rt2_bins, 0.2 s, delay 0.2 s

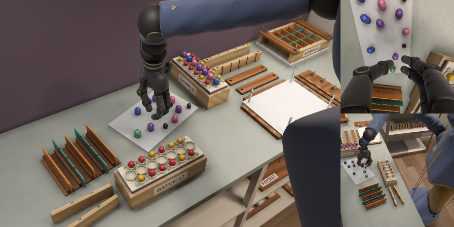R 772 113 107, -2 0 -100, -81 -58 1, 18, tips 0 -21 177, 15 19 178, -15 20 178. Camera -24 236 866, 70 -16 -69, -18 -98 4

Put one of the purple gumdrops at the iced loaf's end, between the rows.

0 128 129 123 128 128 128 226 128 128 128 128 128 128 128 128 128
